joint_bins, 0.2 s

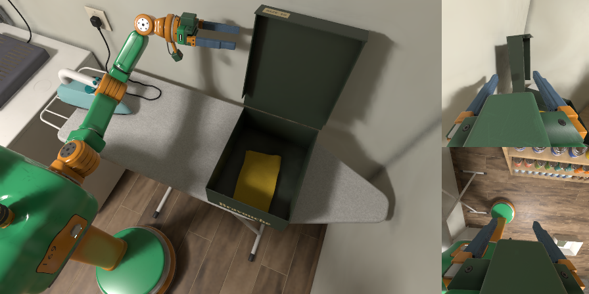R joints 154 23 -129 59 -38 115 -152, 336 -181 1168, 0 0 -100, 0 -100 0, 80. L joints 107 108 -55 62 111 -61 -25, 303 603 1218, 97 24 -6, 25 -93 26, 78. Torso joints 756. Camera 521 52 1722, -21 43 -88, 92 40 -2

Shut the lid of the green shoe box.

127 128 128 127 128 128 128 255 126 120 124 125 126 136 130 248 128
